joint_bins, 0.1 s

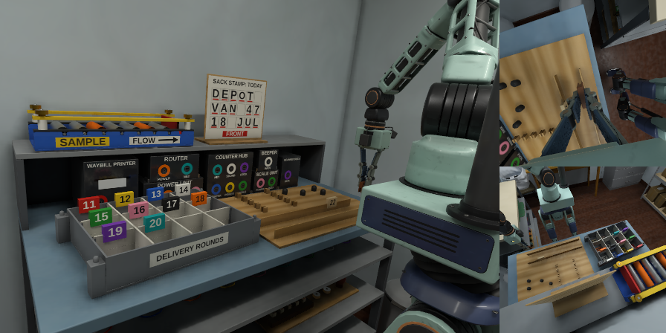R joints 72 37 38 115 -36 40 -100, 360 -289 908, 0 -1 -100, -100 1 0, 11. Torso joints 392. Base. Camera -208 680 1171, 76 -61 -23, -61 -79 9

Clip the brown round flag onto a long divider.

126 124 135 134 129 128 135 0 128 128 128 128
